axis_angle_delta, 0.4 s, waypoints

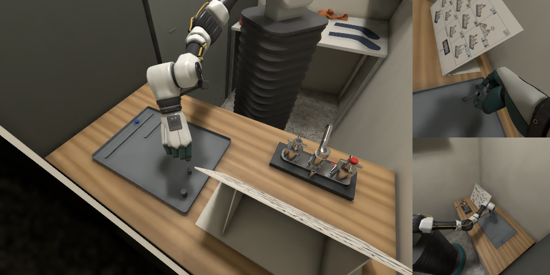R 468 -656 126, 0 1 -100, 99 -11 0, 14, tips 15 26 124, 15 67 125, 7 43 74, -10 40 66, -21 39 59. Base. Camera 809 -699 589, -62 20 -76, 35 93 -4

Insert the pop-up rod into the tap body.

position: 0.1 0.0 -0.7; rotation: -0.71 -0.58 -0.39 0.4; gripper: 1.4; thumb: 0.0 0.1 0.0; index: 0.0 0.0 0.0; middle: 0.0 0.0 0.0; ring: 0.0 0.0 0.0; little: 0.0 0.0 0.0
base: 0.0 0.0 0.0
